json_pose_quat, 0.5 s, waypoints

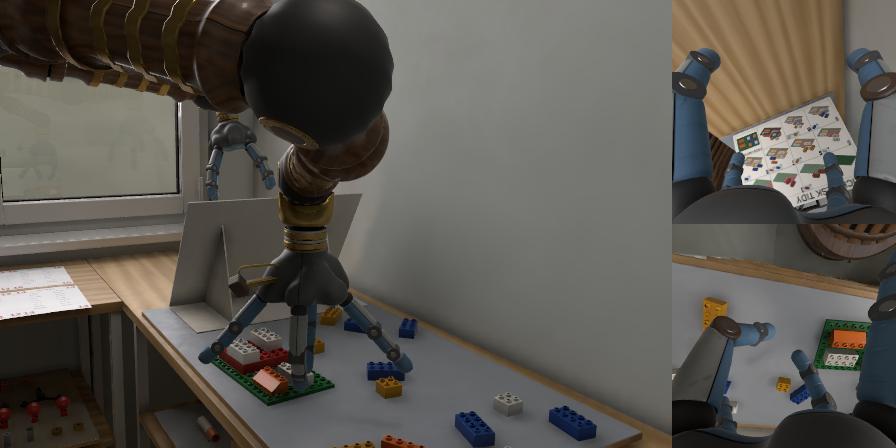R 458 -288 99, 0 1 -100, 59 81 1, 39, tips 0 -29 178, 142 0 161, 0 29 178, -145 0 158. L 725 555 253, 10 -23 -97, 92 38 0, 195, tips 0 110 179, 110 0 179, 0 -110 179, -110 0 179. Base. Camera 33 -1056 469, 52 84 -18, 85 -52 2
{"right": {"position": [0.458, -0.288, 0.099], "rotation": [0.001, -0.308, -0.951, -0.005], "gripper": 0.039, "thumb": [0.000, -0.029, 0.178], "index": [0.142, 0.000, 0.161], "middle": [0.000, 0.029, 0.178], "ring": [-0.145, 0.000, 0.158]}, "left": {"position": [0.725, 0.555, 0.253], "rotation": [0.106, 0.551, 0.825, -0.068], "gripper": 0.195, "thumb": [0.000, 0.110, 0.179], "index": [0.110, 0.000, 0.179], "middle": [0.000, -0.110, 0.179], "ring": [-0.110, 0.000, 0.179]}, "base": [0.000, 0.000, 0.000]}

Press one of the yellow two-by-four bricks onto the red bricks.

{"right": {"position": [0.455, -0.400, 0.070], "rotation": [-0.001, -0.101, -0.995, 0.001], "thumb": [0.000, -0.029, 0.179], "index": [0.143, 0.000, 0.160], "ring": [-0.146, 0.000, 0.158]}, "left": {"position": [0.725, 0.554, 0.254]}}
